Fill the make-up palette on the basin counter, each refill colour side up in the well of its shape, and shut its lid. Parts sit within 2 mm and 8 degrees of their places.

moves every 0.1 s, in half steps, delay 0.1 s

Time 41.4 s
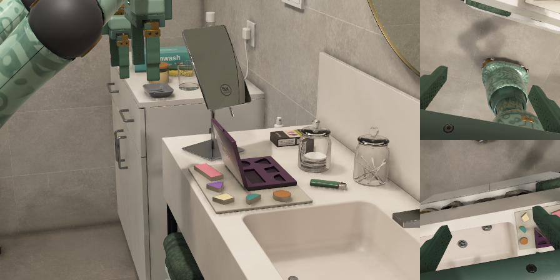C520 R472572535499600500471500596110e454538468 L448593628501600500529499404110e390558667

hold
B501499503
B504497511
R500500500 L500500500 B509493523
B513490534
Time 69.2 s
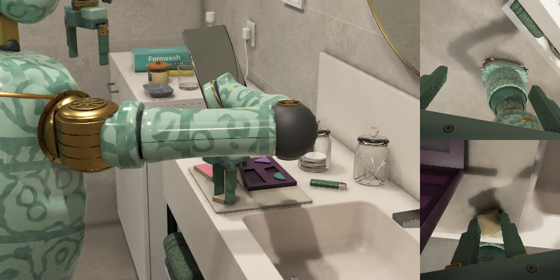C520 R506649574500600499557499418027e531588507 L426593656501600500572499431110e356558661

R499496498
R499486498
R503474496
R511462481500508500500
R522452467500518500500
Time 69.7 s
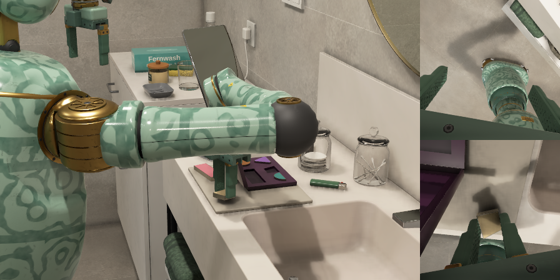C520 R507644573500600499556500417027e530585505 L426593656501600500572499431110e356558661

R535446476500540500500
R547446497500560500500
R551458522498572501500
R550470538500576500500
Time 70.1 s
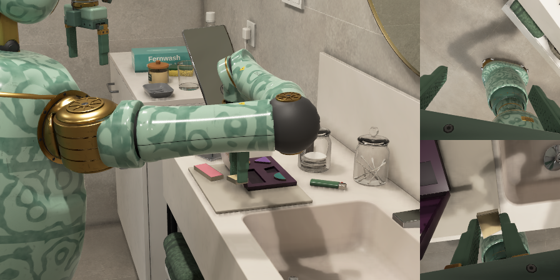C520 R516634572499600499521500402027e530582501 L426593656501600500572499431110e356558661

R546480548500578500500
R543486555502580499500
R541494560500580500500
R539500565500578500500
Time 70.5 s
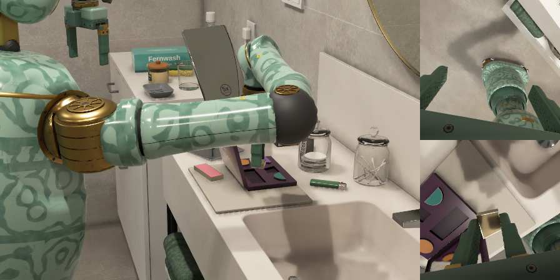C520 R526631583499600499464499407027e530582511 L426593656501600500572499431110e356558661

R536506572501578497500
R533512575501578497500
R529520577501578497500
R523530578502574499500
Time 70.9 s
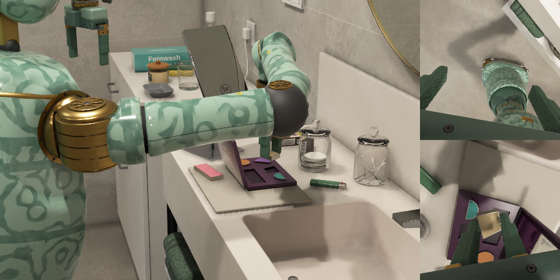C520 R533634598499600499420499441027e528585527 L426593656501600500572499431110e356558661

R513540572502560499500
R503544561501544497500
R495542540501526497500
R492532524502512499500
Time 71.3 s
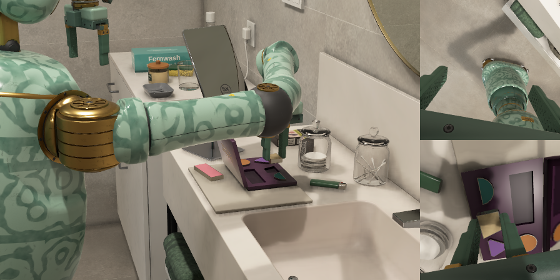C520 R535642610500600499404499471027e523590540 L426593656501600500572499431110e356558661

R492518511502504499500
hold
hold
hold
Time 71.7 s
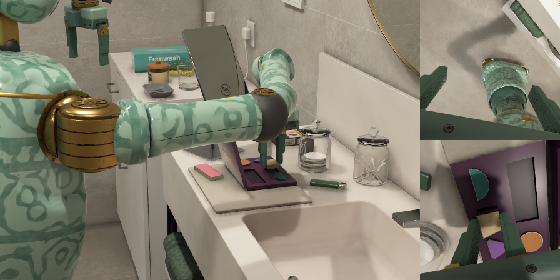C520 R534645612500600499404500473027e523592541 L426593656501600500572499431110e356558661

R501504497
R501510497
R501512497
R500510500
R500508500
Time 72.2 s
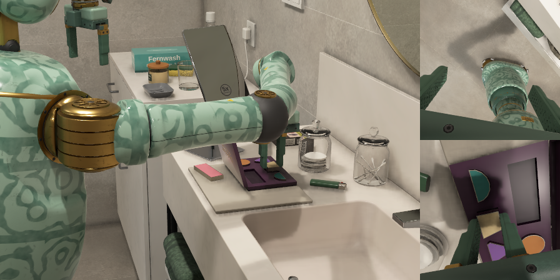C520 R534647612500600499404500473027e523593540 L426593656501600500572499431110e356558661

R499508498
R499504498
hold
hold
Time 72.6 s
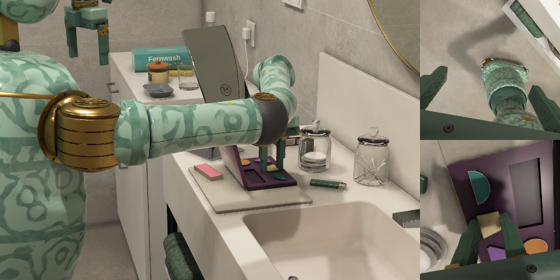C520 R534648612500600499404500473027e523594540 L426593656501600500572499431110e356558661

R500498500500500500510
R500498500500500500506
hold
hold
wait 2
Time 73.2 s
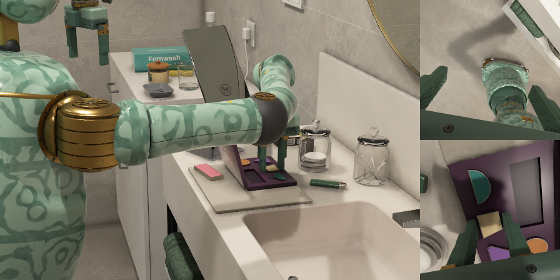C520 R534648612500600499404500473033e523594541 L426593656501600500572499431110e356558661

R499494498495500498500
R499482498487500497500
R497464499484498495500
R496444497483496493500
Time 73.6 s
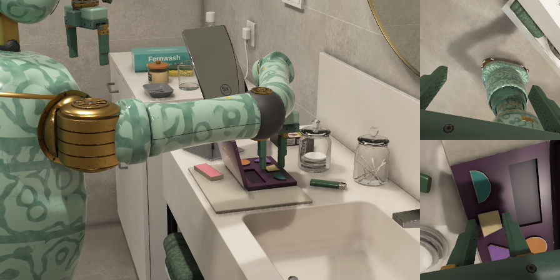C520 R534644612502600492404500473033e521590544 L426593656501600500572499431110e356558661

R490426494481492494540
R482410491484484495540
R472404489484470495540
R460406486486456494523
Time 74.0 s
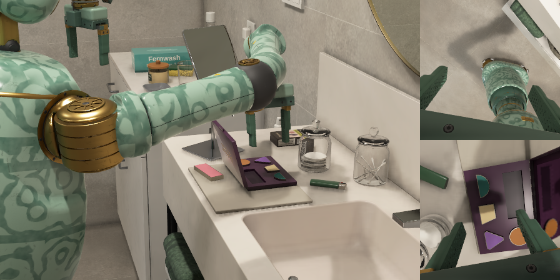C520 R531627610508598481408500461073e517576549 L426593656501600500572499431110e356558661

R448416486488442493500
R440432487488432493500
R437450489489428492500
R435466490491426491500
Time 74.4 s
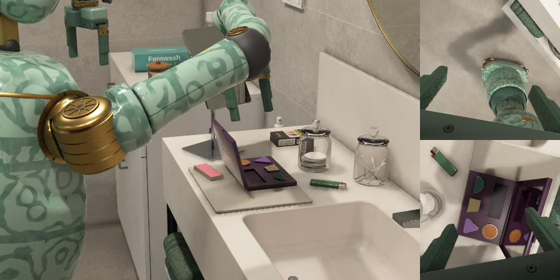C520 R519613608522595480435500424092e514563547 L426593656501600500572499431110e356558661

R437482491493426490500
R440496492496426491500
R442510495498426492500
R445524496499426494500
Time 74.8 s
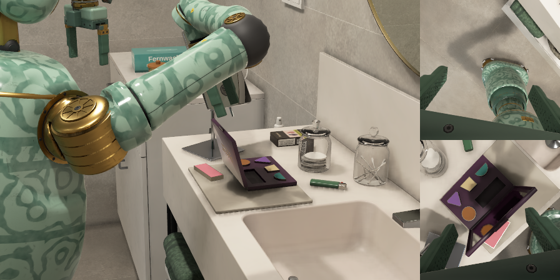C520 R507611607537593494484500401092e514559543 L426593656501600500572499431110e356558661

R449544501499428494500
R456566506499430494500
R468582512500438496500
R482592513501452497500
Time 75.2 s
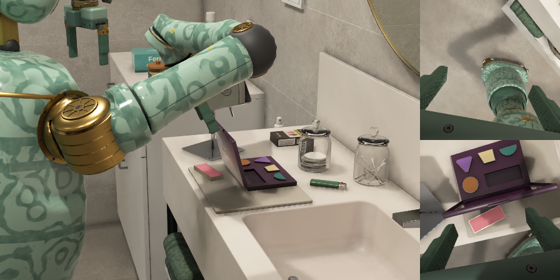C520 R498624608539591513534498406092e518566542 L426593656501600500572499431110e356558661

R495590513504468498500
R504580513504482498500
R508562512502492499500
R509544509
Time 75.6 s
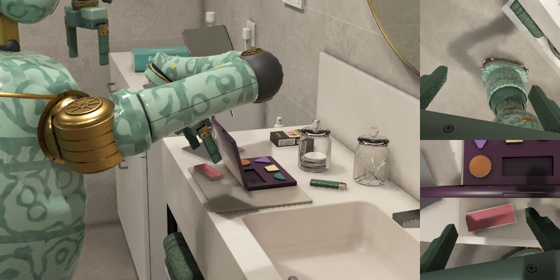C520 R498641611538590520548499413092e520577543 L426593656501600500572499431110e356558661

R507526505
R504510503501500497500
hold
R499498498500500500500
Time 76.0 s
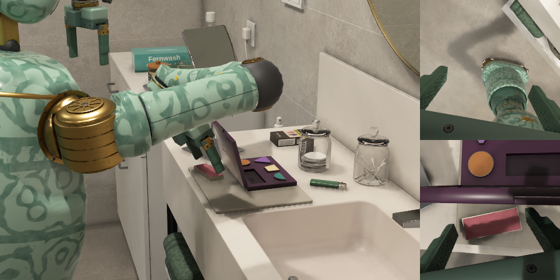C520 R499644612539590520549499413092e520579544 L426593656501600500572499431110e356558661

hold
hold
hold
R499508498
R500516500
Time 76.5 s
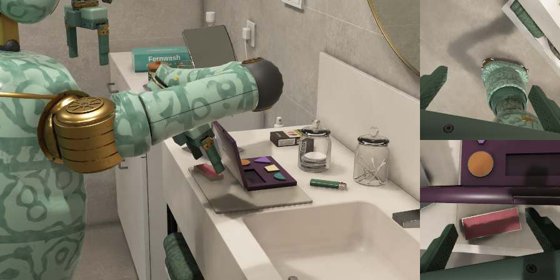C520 R499644612538590520549499413092e520579544 L426593656501600500572499431110e356558661

R500518500
R498512501
hold
R499500498
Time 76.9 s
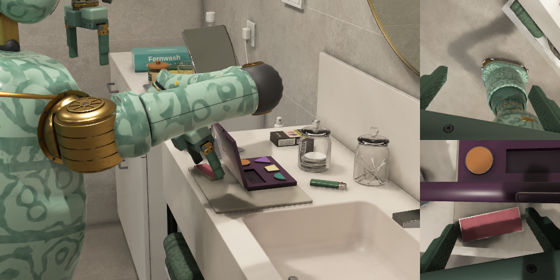C520 R499648612538590520549499413092e520581545 L426593656501600500572499431110e356558661

hold
hold
R500498500500500500486
hold
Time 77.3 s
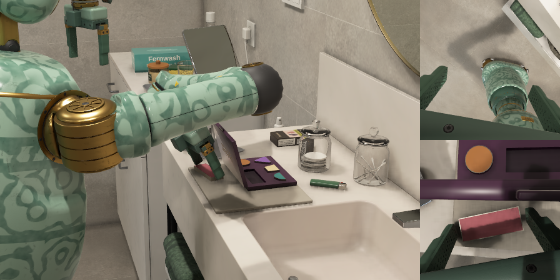C520 R499648612538590520549499413092e520581544 L426593656501600500572499431110e356558661

hold
hold
hold
R499488498502500499496
R496474497
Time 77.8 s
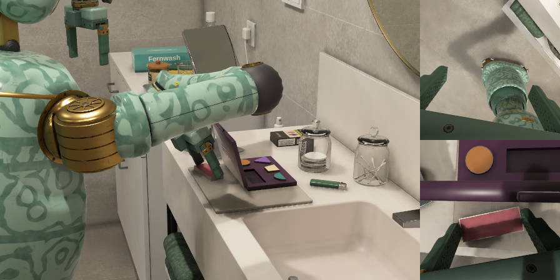C520 R499647612538590521549499413081e520580544 L426593656501600500572499431110e356558661

R488452493500500500500
R479434484
R473412478
R474402475500498500500
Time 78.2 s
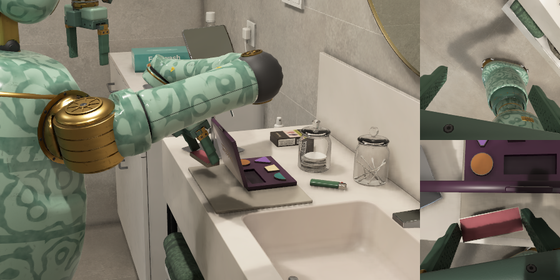C520 R495634609538590521549500413081e520572542 L426593656501600500572499431110e356558661

R481398476500488500500
R492402475498474501500
R505416478498452501500
R511432481500432500500
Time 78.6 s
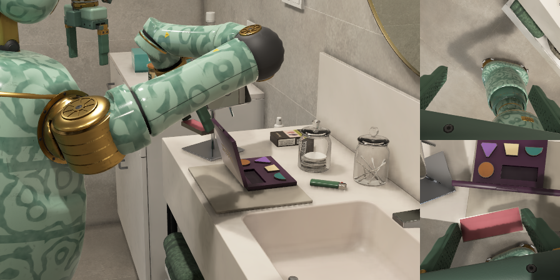C520 R493615604533590527564499424081e520562533 L426593656501600500572499431110e356558661

R516450488500422500500
R520464490500420500500
R521474492500420500500
R521480494500420500500
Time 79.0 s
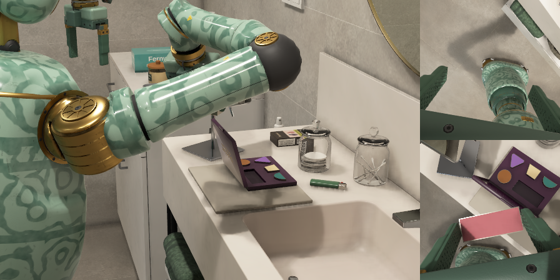C520 R497606602513590541595500470081e526565517 L426593656501600500572499431110e356558661

R521486494500418500500
R522488496500418500500
R522494496500418500500
R523496497500418500500
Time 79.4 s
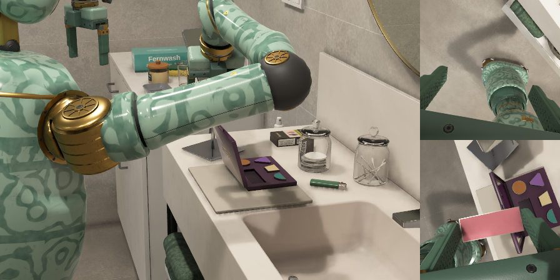C520 R502604601487590541596501528081e528570511 L426593656501600500572499431110e356558661

R523500497500418500500
R523504497500420500500
R524508499500418500500
R524512499502418499500
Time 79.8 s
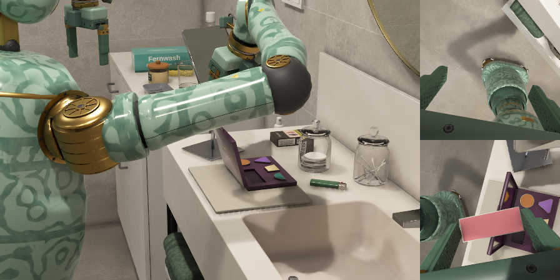C520 R507605601466590527564502576081e528571516 L426593656501600500572499431110e356558661

R527518500501418497500
R529524499501418497500
R531532500500418500500
R532542502500422500500
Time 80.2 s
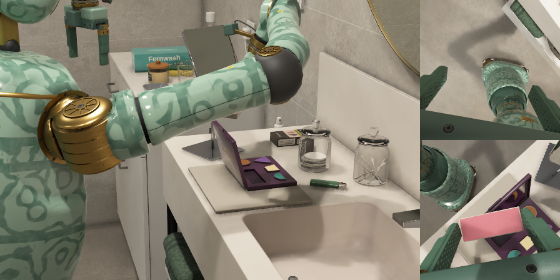C520 R513610601456590504511501599081e525569528 L426593656501600500572499431110e356558661

R532552502501434497500
R530564503501450497500
R530580503502470499500
R527594505500486500500
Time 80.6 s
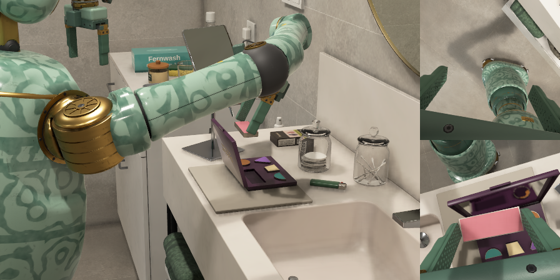C520 R520623602457590488475501597081e521573539 L426593656501600500572499431110e356558661

R520594504
R511584504
R504562503
R501544502
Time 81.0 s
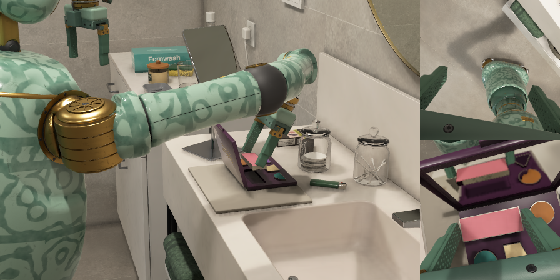C520 R522641602457589487473501596081e522582542 L426593656501600500572499431110e356558661

R500522500
hold
hold
hold
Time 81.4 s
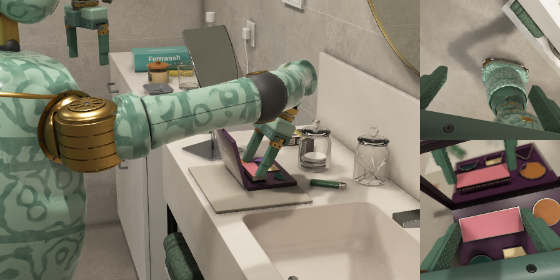C520 R522644602457590487473501596081e522584542 L426593656501600500572499431110e356558661

R497504499
R497510499
R497514499
R499514498502500499500
hold
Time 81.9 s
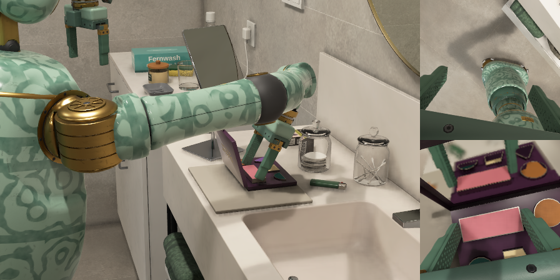C520 R522646602458590487473501596081e522585542 L426593656501600500572499431110e356558661

R500502500
hold
hold
R499500498500500500510
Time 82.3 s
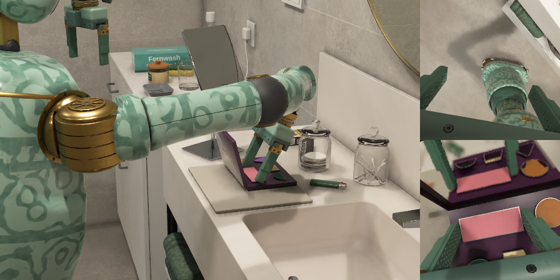C520 R522647602458590488473501596081e522586542 L426593656501600500572499431110e356558661

R499500498500500500506
hold
hold
R500496500
R500486500
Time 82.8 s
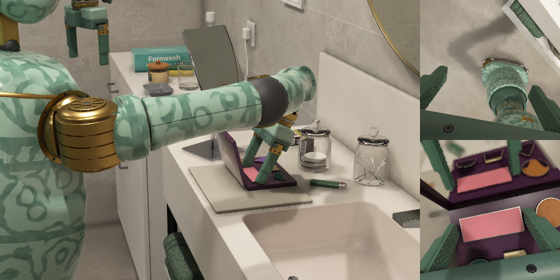C520 R522647602458590488473501596087e522586542 L426593656501600500572499431110e356558661

R499474498499500498500
R496454497501506497500
R495438498500514496460
R491424495502534495460
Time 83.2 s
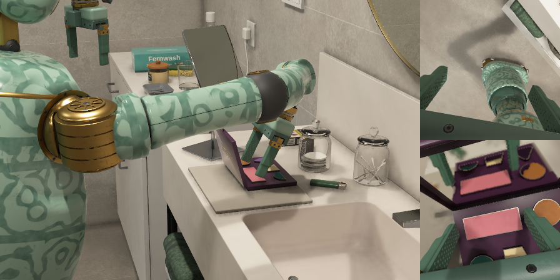C520 R522640602459590489476501597086e523581539 L426593656501600500572499431110e356558661

R488420493501552493460
R484428490500566491460
R480442492499572489460
R479454493497574490488
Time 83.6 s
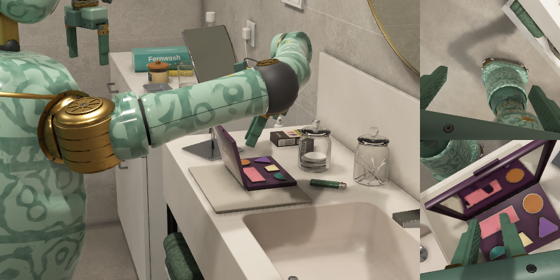C520 R519625601464593504514501599000e527575526 L426593656501600500572499431110e356558661

R478462491495574489500
R475470490492576488500
R472476489491576487500
R470482488488574488500
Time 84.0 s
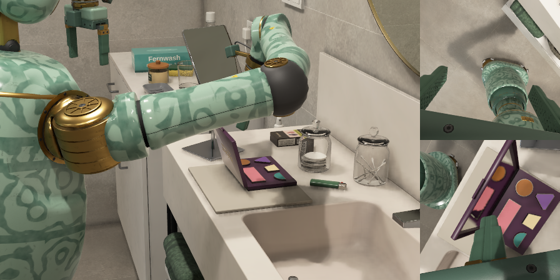C520 R515618600478596516563501578000e528572518 L426593656501600500573499431110e356558661

R465488488485572487500
R462494487481564489500
R461500488479554490500e486470531
R465504488478536491500e482470536
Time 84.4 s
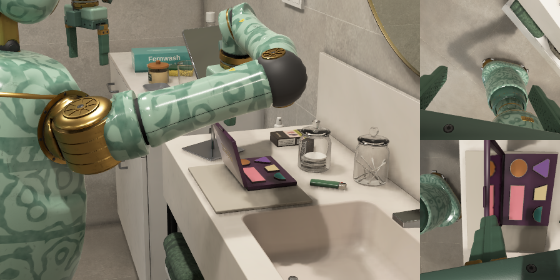C520 R508616597494599512592501540000e526567521 L426593656501600500573499431110e356558661

R469506491476520492500
R481506494
R493500499495502498500
R498500496
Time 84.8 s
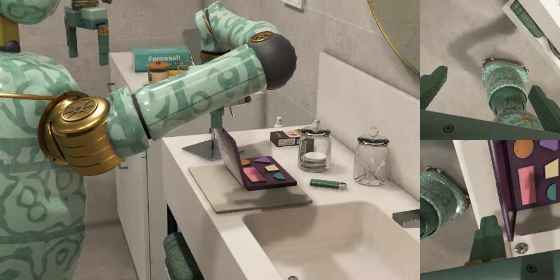C520 R502617596500600499596500527000e523564527 L426593656501600500573499431110e356558661

hold
hold
hold
hold
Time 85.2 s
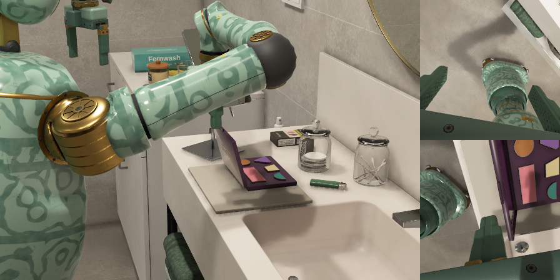C520 R502617596500600499596500527000e523564527 L426593656501600500572499431110e356559661

R500500500
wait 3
R499518498
R499536498
R503540501
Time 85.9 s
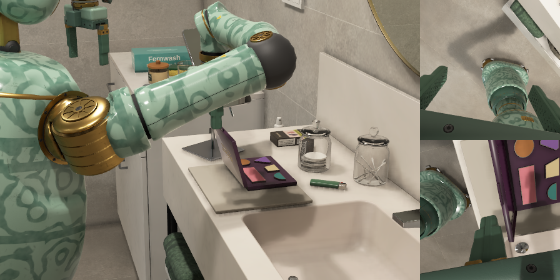C520 R502620596500600499596500527000e524566527 L426593656501600500572499431110e356559661

R511528504
R531510509
R552496514
R565494519
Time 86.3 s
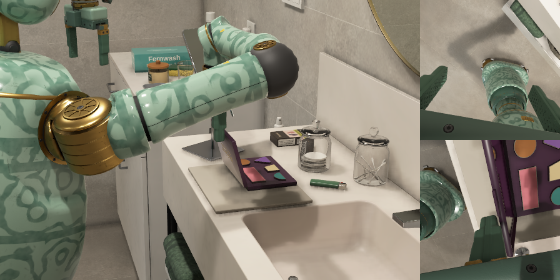C520 R507625597500600499596500527000e525568528 L426593656501600500572499431110e356558661

R571500521
R575512521
R578524522
R572540520
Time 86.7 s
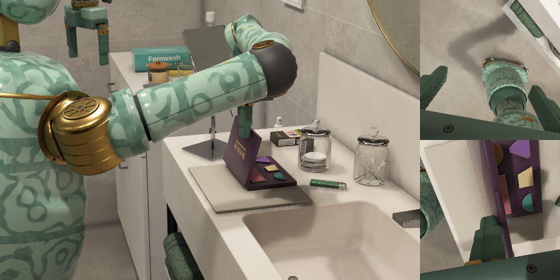C520 R522626602500600499596501527000e524570530 L426593656501600500572499431110e356558661

R563552518
R549558514
R537558511
R523552506502500499500
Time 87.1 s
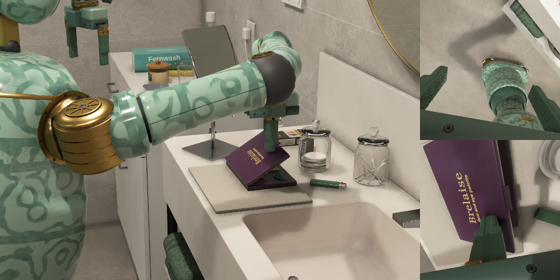C520 R534637605500600499596501527000e524576535 L426593656501600500572499431110e356558661

R513544505
R507532501
R503524501
R502518499
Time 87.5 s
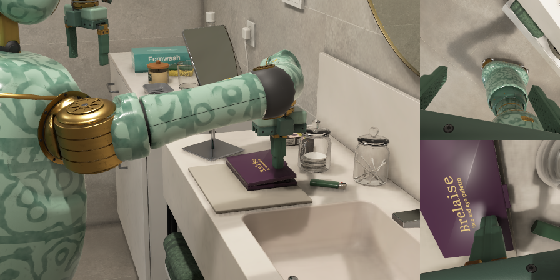C520 R537645606500600499596500527000e524581535 L426593656501600500572499431110e356558661

R500522500
hold
R500518500
hold
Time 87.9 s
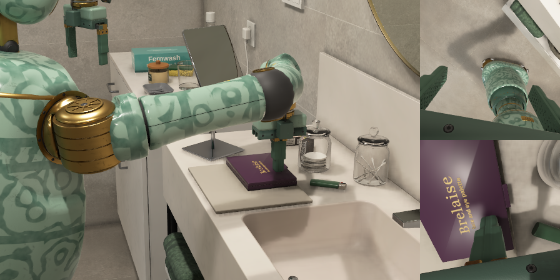C520 R537646606500600500596500527000e524581536 L425593656501600500572499431110e356559661

hold
R500504500
R500486500
R495456498
R484426495500500500540
R475416490500500500540
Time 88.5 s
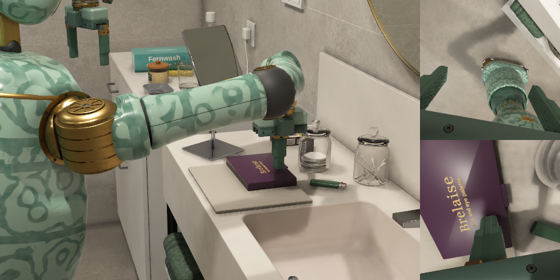C520 R537641606500600499596500527000e524577535 L426593656501600500573499431110e356559661

R471422490500500500540
R477434494500500500540
R485448496500500500540
R492472497500500500535
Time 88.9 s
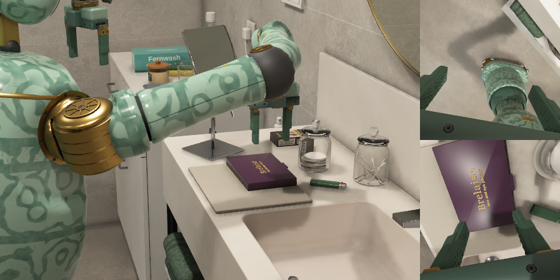C520 R532626604500600499596500527086e523569532 L426593656501600500572499431110e356558661

R496490497
hold
hold
hold
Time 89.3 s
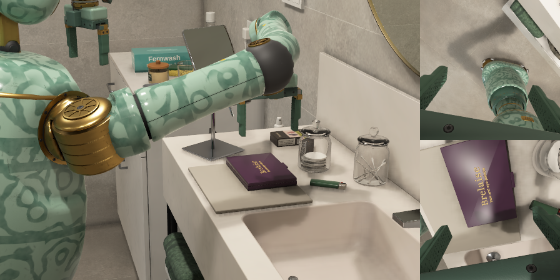C520 R531623604500600500596500527110e523568532 L426593656501600500572499431110e356558661

hold
hold
hold
hold
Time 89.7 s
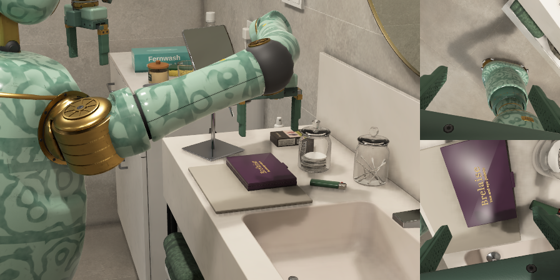C520 R531623604500600499596500527110e523568532 L426593656501600500572499431110e356558661

hold
hold
hold
hold
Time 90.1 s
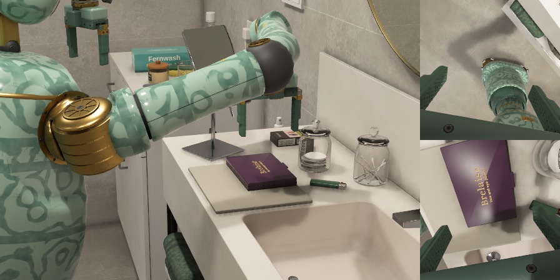C520 R531623604500600499596500527110e523568532 L426593656501600500572499431110e356558661

done
